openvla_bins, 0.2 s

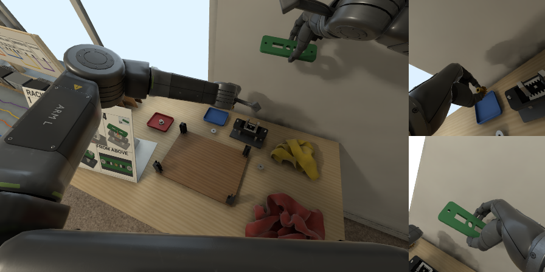R 243 -240 432, 2 22 97, 25 -94 21, 48, tips 16 14 124, 24 77 125, 6 77 126, -10 43 56, -22 42 51. L 113 -135 677, 2 34 94, -40 86 -31, 2, tips 15 -35 125, 16 -59 126, 7 -45 63, -10 -43 56, -22 -42 50. Base. Head 2 55. Camera 625, 0 -56 -83

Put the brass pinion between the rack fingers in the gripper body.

128 128 128 128 128 128 88 128 128 128 128 128 128 128 128 128 128 128 128 128 128 128 156 143 111 115 123 133 0 128 128 128 128 128 128 128 128 128 128 128 128 128 128 128 128 128 128 128 128
